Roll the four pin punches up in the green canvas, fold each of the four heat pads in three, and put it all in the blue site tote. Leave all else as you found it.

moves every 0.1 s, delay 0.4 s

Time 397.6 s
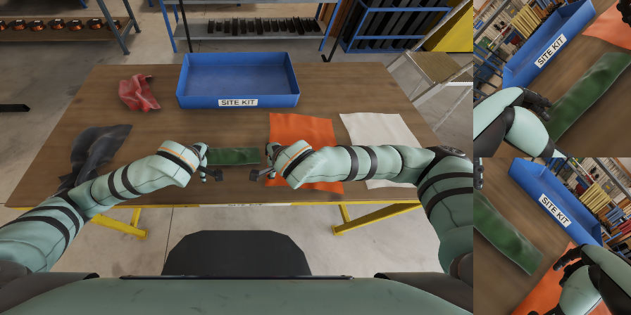C559 R523615314495600500501500600044t512501600i513578601m505537562e599579290 L476615314505600500499500400080t514509604i518411604m503421606e406600277 E500555

Rt500499501i501502501m500500505
Rt501496502i502505503m499503519
Rt503491503i504507504m498521537
Rt503490502i504509502m498543538
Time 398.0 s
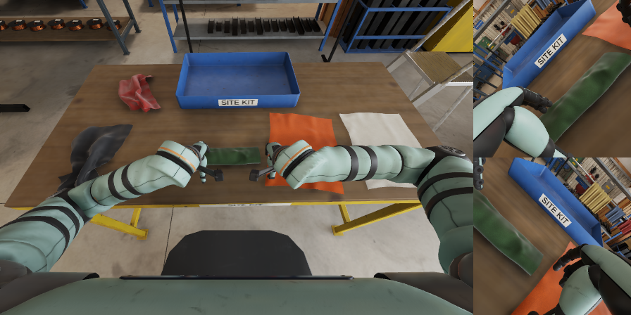C559 R523615314495600500501500600044t512501600i513578601m505537562e599579290 L476615314505600500499500400080t513510603i518411604m503411605e406600277 E500555

Rm499550524
Rt498497500i502503500m500531508
Rt498499500m500518500
Rt498499500
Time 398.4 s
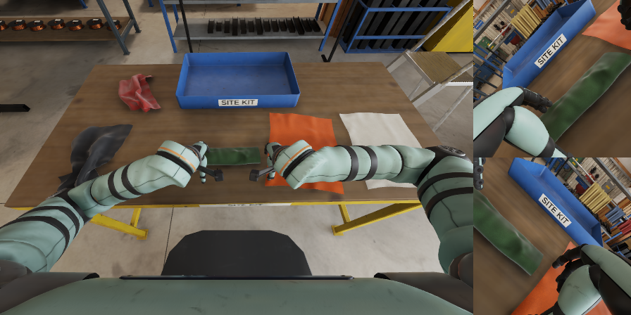C559 R523615314495600500501500600057t514495603i515585604m504544590e599579290 L476615314505600500499500400080t513511603i518411604m503410605e406600277 E500555

Rm500505500
B500499499
B500491496
B499477491
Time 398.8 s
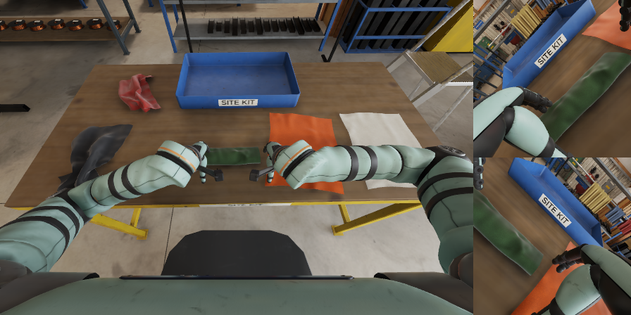C559 R523615314495600500501500600081t513490603i518589604m503586605e599579290 L476615314505600500499500400080t513511603i518411604m503410605e406600277 E500555

B499463485
B499452480
B498446477
B498444476
